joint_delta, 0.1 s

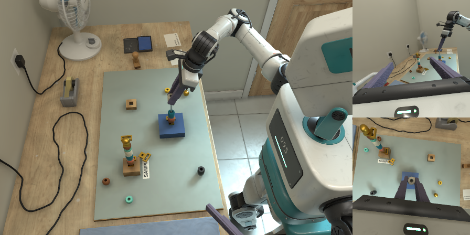R joints 95 73 -70 128 -92 98 58, 419 -308 202, 37 -3 -93, -7 -100 0, 25. L joints 1 44 22 134 -77 56 -30, 424 175 293, 56 -83 -7, -83 -55 -6, 128. Torso joints 378. Base. Camera 488 386 1015, -7 -60 -80, -99 11 1

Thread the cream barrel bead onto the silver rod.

R451524480526456447505475 B500500500
